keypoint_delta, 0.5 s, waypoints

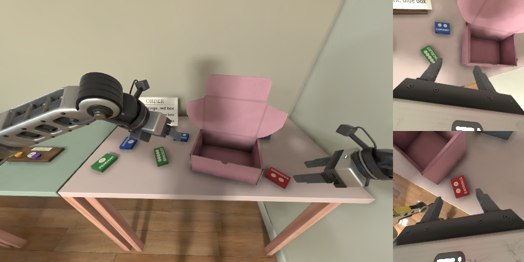R 336 338 255, -38 80 46, 79 2 61, 79. L -94 250 324, 33 79 51, 90 -11 -42, 74. Base. Head 14 36. Camera 1357, 0 59 81, 100 0 0

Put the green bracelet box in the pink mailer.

R489532531502507477486501495 L509545526451514542433506474 B500500500
